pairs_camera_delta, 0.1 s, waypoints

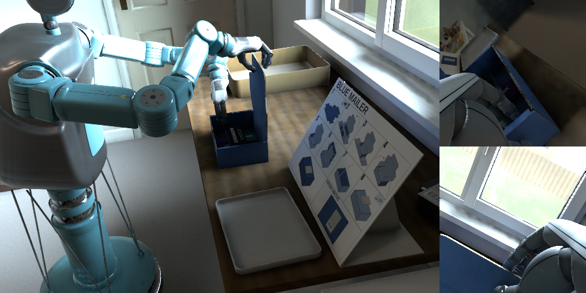R 115 -242 1241, 39 53 75, 88 -45 -14, 20, tips 15 30 125, 21 65 125, 4 65 126. L 3 -97 1458, 10 86 50, -11 -49 86, 23, tips 15 -28 124, 21 -66 125, 4 -66 125. Base. Camera 1457, -10 -86 -50

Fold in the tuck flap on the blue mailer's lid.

R: position x=+4 y=+5 z=+7 rotation rx=+0.1 ry=+0.0 rz=-0.1 grip=-9 thumb thumb_x=+0 thumb_y=+5 thumb_z=+0 index index_x=+0 index_y=-5 index_z=+0 middle middle_x=+0 middle_y=-6 middle_z=+0 | L: position x=+0 y=+0 z=+0 grip=-7 thumb thumb_x=+0 thumb_y=-4 thumb_z=+0 index index_x=+0 index_y=+5 index_z=+0 middle middle_x=+0 middle_y=+4 middle_z=+0 | base forward=+0 left=+0 turn_left=+0.0
